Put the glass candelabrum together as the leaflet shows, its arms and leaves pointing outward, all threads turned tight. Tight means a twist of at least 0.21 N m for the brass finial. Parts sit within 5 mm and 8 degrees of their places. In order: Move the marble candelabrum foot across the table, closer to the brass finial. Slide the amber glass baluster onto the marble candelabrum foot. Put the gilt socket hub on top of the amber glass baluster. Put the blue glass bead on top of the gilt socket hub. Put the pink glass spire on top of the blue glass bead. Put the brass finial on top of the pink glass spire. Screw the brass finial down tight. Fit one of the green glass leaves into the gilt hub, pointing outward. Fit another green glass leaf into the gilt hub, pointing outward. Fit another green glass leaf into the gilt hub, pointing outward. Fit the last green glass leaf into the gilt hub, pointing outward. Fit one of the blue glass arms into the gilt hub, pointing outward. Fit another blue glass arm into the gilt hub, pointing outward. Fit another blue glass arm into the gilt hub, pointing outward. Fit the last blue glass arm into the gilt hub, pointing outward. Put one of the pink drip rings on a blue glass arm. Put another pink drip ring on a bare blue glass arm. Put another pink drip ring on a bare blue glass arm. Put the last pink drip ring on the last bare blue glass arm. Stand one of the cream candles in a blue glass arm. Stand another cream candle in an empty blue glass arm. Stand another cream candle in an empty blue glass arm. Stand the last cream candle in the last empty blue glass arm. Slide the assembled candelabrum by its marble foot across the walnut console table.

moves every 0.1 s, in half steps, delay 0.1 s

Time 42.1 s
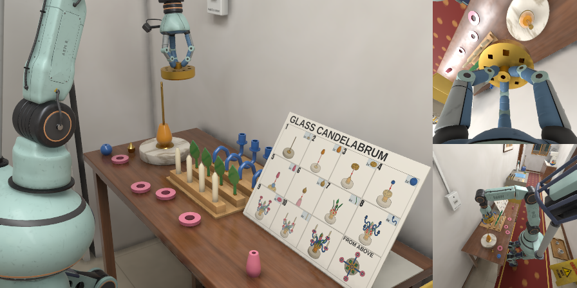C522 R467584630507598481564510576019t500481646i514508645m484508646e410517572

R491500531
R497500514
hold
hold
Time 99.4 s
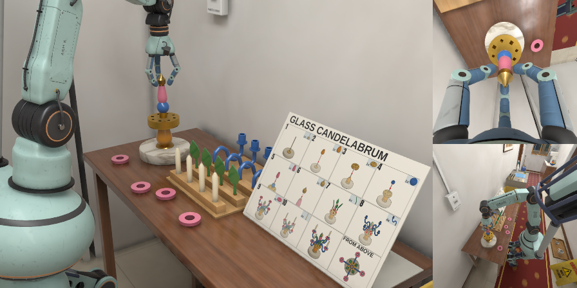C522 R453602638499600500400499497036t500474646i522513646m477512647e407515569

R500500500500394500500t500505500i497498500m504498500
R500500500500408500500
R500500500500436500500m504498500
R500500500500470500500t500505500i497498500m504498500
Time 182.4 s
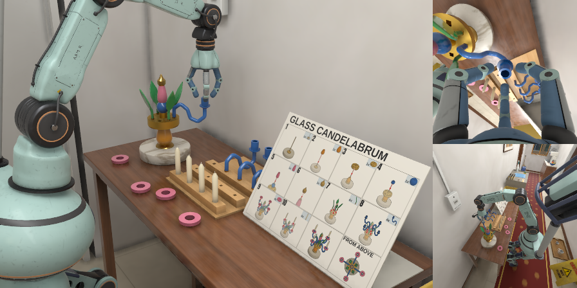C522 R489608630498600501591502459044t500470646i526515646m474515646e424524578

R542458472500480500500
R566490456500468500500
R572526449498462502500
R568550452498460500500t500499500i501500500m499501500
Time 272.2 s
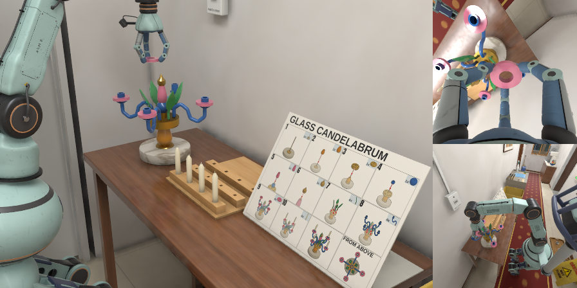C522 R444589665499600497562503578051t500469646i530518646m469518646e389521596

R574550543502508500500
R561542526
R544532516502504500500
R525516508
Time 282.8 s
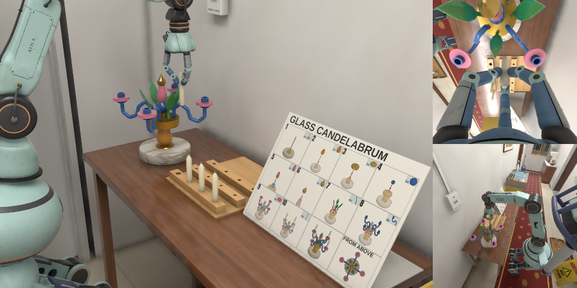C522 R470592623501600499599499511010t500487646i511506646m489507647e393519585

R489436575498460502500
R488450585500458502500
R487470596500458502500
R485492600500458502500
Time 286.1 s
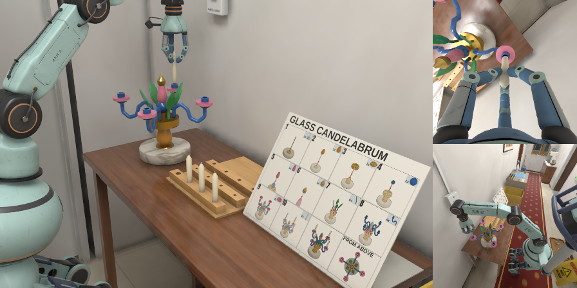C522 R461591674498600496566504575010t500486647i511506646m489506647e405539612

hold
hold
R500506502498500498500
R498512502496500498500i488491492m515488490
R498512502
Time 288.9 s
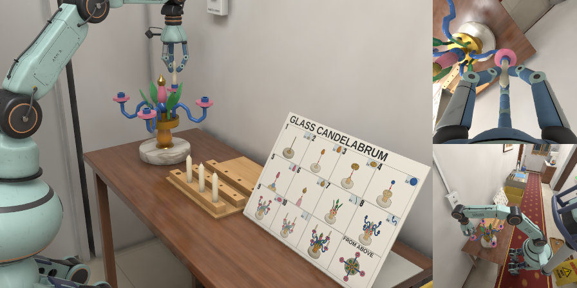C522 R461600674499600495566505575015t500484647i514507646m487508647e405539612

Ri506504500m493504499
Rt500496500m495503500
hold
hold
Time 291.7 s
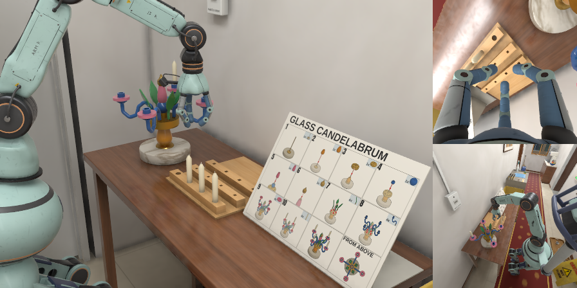C522 R481622590500600499567501574032t500476647i521512646m479512646e403523580

R488540415500500500500
R492530434
R494520456500500500500
R496512476
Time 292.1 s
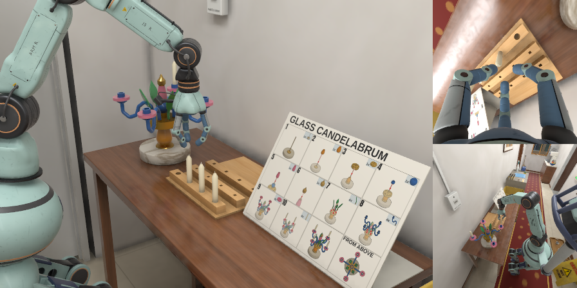C522 R479630573500600500567500574032t500476647i521512646m479512646e404522575

R499506490
hold
hold
hold
hold
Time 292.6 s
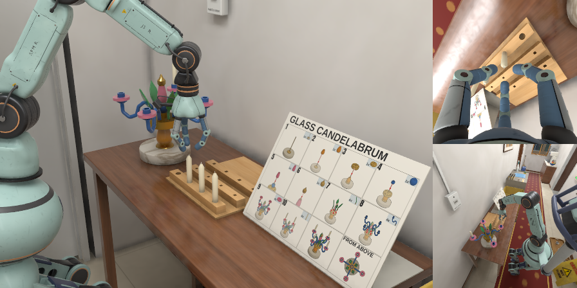C522 R479631571500600500567500574032t500476647i521512646m479512646e405523574

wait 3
R498520500
R498540500500500498500
R500552500
R498554500t500505500i496498500m504498500
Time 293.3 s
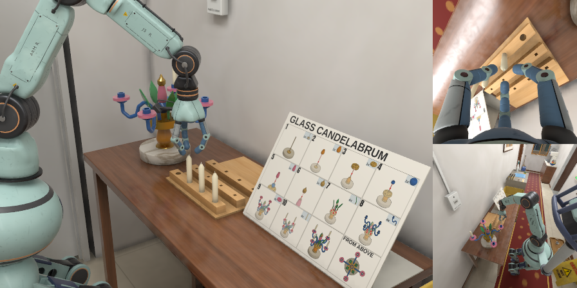C522 R479635571500600500567500574032t500476647i521512646m479512646e407524574

R498546500
R500532500t500505500m504498500
R500516500t500505500i496498500m504498500
Rt500505500i496498500m504498500
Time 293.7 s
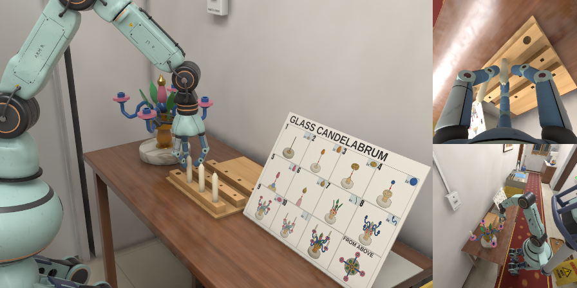C522 R478646571501600500567500574023t500482647i518510646m483510646e412527575

Rt500505500i496498500m504498500
Rt500505500i496498500m504497500
R500500500t500505500i496498500m504497500
Rt500500499i496497500m500499500
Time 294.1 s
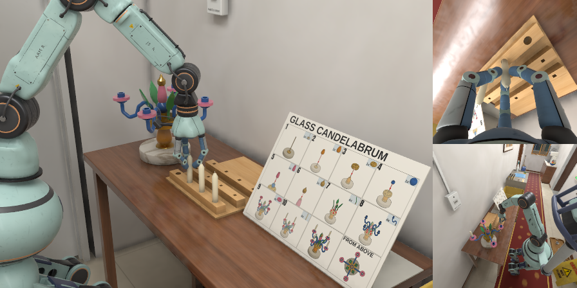C522 R478646571501600500567500574014t500487647i514508647m487508647e412527575

Rt500506496i493495496m508495495
R500502500t500513493i485491491m516491490
hold
hold
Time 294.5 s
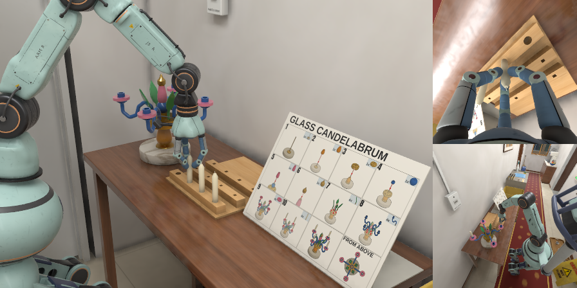C522 R478646571501600500567499574011t500488646i512507646m488507646e412527575

hold
R500482500t500511494
R500462500
R500448500
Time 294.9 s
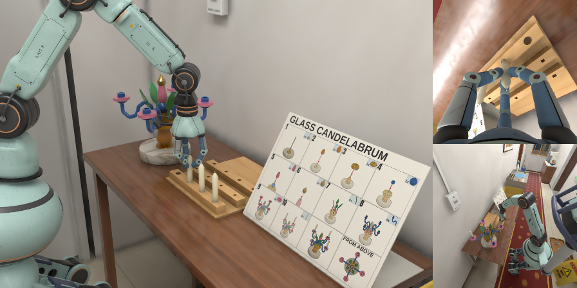C522 R478643571501600500567499574010t500488646i512507646m488507646e409525575

R500444504502502500500
R504434522502506500500
R510428543500512502500
R512428559498516502500t500512494i485491490m516490490
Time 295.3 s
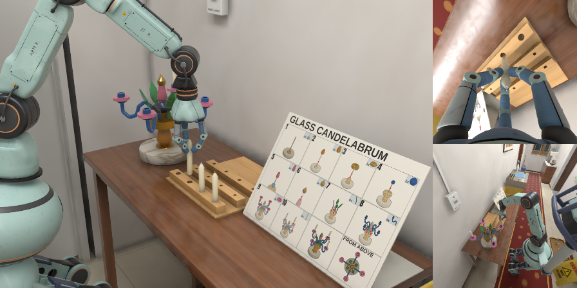C522 R479630574501600501570499572010t500488646i512507646m488507646e403522575

R514430567500518502500t500514493i483490489m518489489
R513430571500518502500t500515492i481489487m520488487
R515430571500518502500t500516491i481489487m521488486
R515430571500518502500
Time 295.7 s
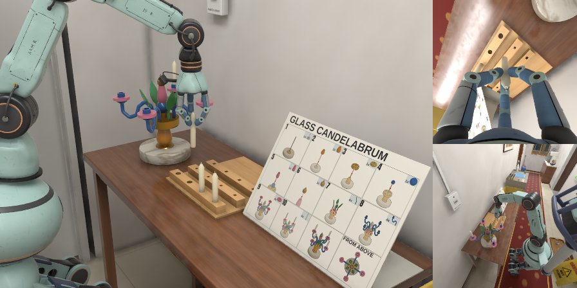C522 R481616587500600500578500563010t500489646i512507646m488507646e401521578

R515428571502520502500
R512430569502520502500
R513432571500518502500
R515438573500518502500
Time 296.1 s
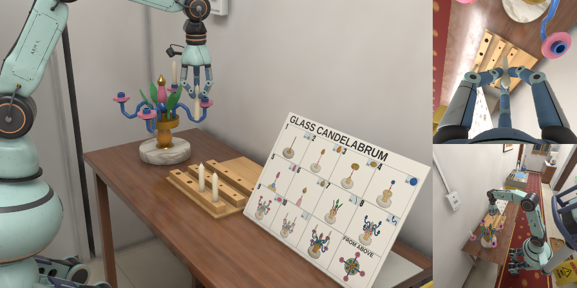C522 R484598605499600500587501549010t500489646i512507646m488507646e402523582

R517444579500520502500
R518462583500518500500
R516482583500516500500
R512496565502512502500
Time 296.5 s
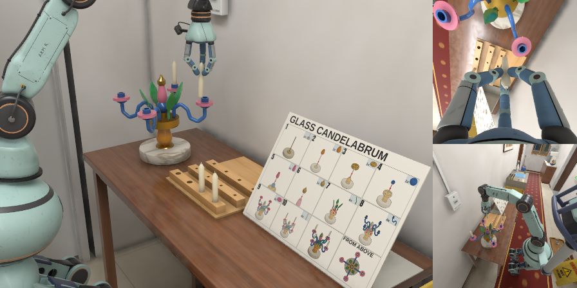C522 R487588620498600500592502538010t500489646i512507646m488507646e407527587

R508500543502508502500
R504500522502504500500t500513493i484490489m518489489
R503500510t500511495i487492492m515491492
hold
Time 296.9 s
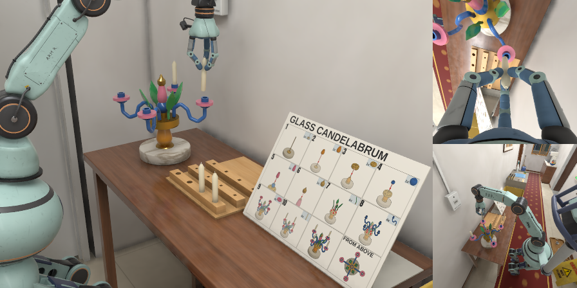C522 R488587630497600501595502532010t500488646i512507646m488507646e412532592

Rm515491491
hold
hold
hold
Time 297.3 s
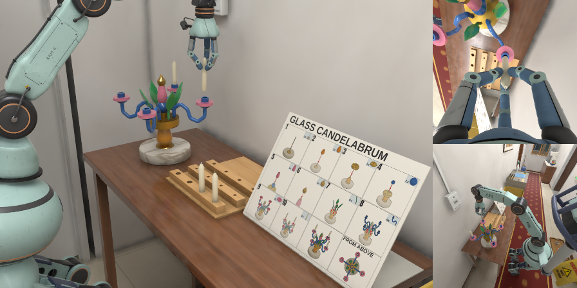C522 R488587631498600501595502532010t500488647i512507646m488507646e412532592

R502512498500500498500
R506522495
R504522498
R502518500
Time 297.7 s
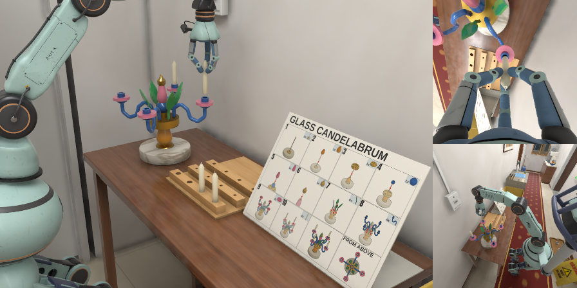C522 R489590630498600501595501532010t500488647i512507646m488507646e412532592

R500512500
R500508500
R500508500
R500510500
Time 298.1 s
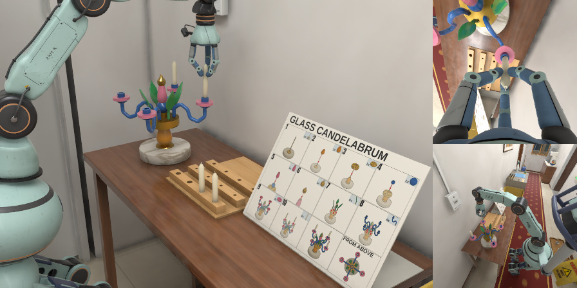C522 R489593630498600501595501532010t500488647i512507646m488507646e412532592

hold
hold
hold
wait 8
R500506500
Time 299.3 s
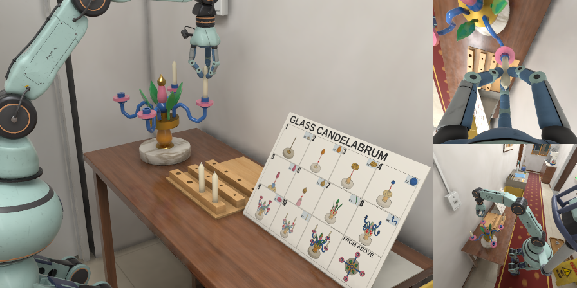C522 R489594630498600501595501532010t500488647i512507646m488507646e412532592

R500514500
R498518500
R498516500
R500514500
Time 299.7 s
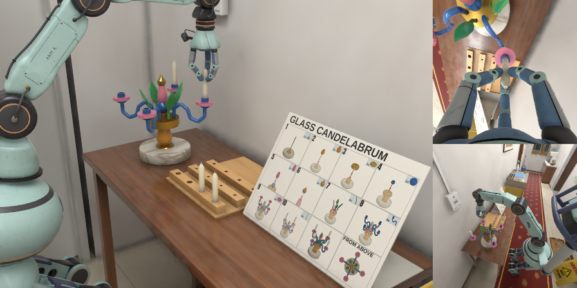C522 R489597630498600501595501532010t500488647i512507646m488507646e412532592

R500514500t500509495i490495494m511493493
R500510500t500503498i496498498m504498498
Rt500499500i501500500m499501500
Rt500497500i503501500m497501500
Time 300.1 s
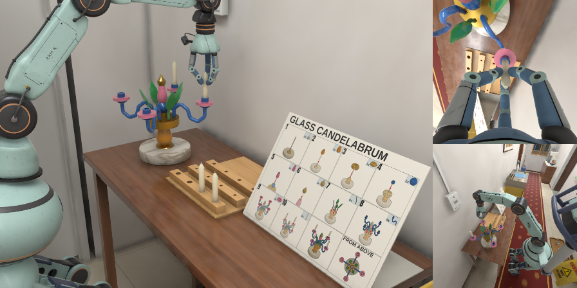C522 R489599630498600501595501532012t500488646i512507646m487507647e412532592

Rt500495500i504502500m496502500
Rt500489500i509505500m492505500
Rt500491500i506504500m494504500
Ri504502500
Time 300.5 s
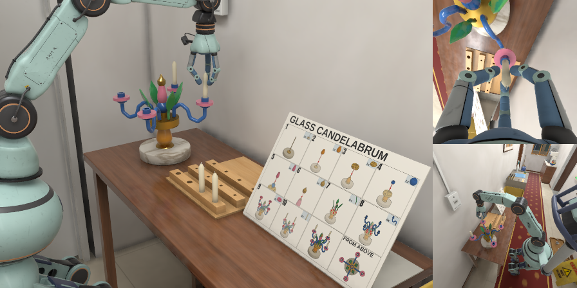C522 R489599630498600501595501532029t500478647i520511646m481511647e412532592

Rt500499500
hold
hold
hold
R500474500
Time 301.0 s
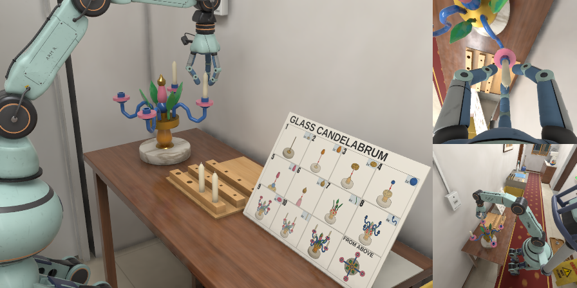C522 R489599630498600501595501532031t500477647i521512646m479512647e412532592

R500446500
R500430498498502500500
R499432488498504500500
R498468458500512500500
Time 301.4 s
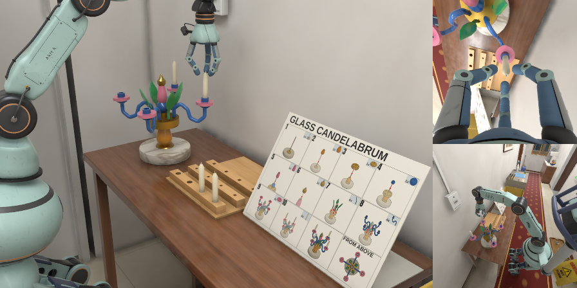C522 R489590630499600500595501531031t500477647i521511646m479512647e412532592

R497512426500522500500
R496542410500528500500
R495556408498530500500t500499500
R498560410498528500500
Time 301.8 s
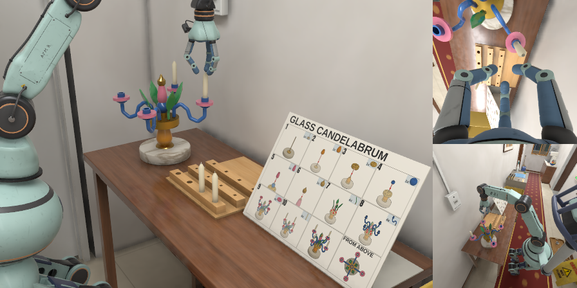C522 R489591614499600501599501515031t500477647i521511646m479512647e407526584

R498562410498528500500
R496562410498528498500
R496562410498528498500
R496562410500528498500
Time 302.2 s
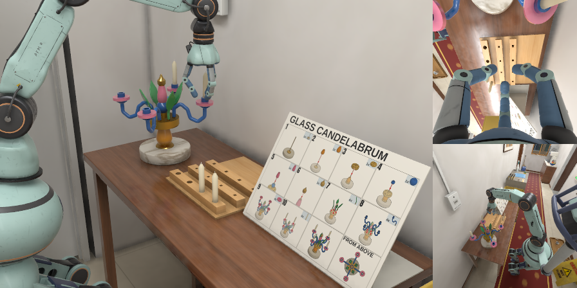C522 R488605594499600500600501493032t500476647i521511646m479512647e405524579

R498562410500528500500
R498560410498528500500
R496560412498528500500
R496560414498528498500
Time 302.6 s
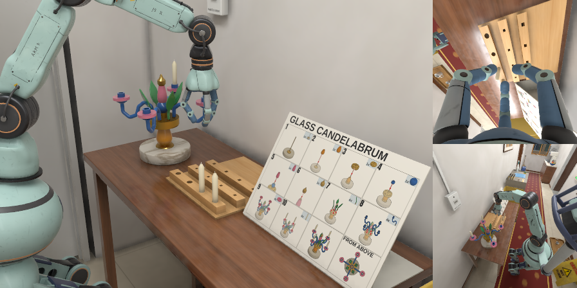C522 R488618575499600501596501472032t500476647i521511646m479512647e408524574

R496558416498526498500
R498544434498520498500
R498530454498514500500
R500518476500508500500
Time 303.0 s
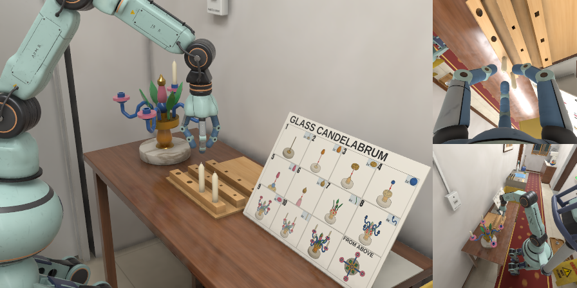C522 R488629560500600500590500457032t500476647i521511646m479512647e411526570

R501508490500504500500
hold
hold
hold
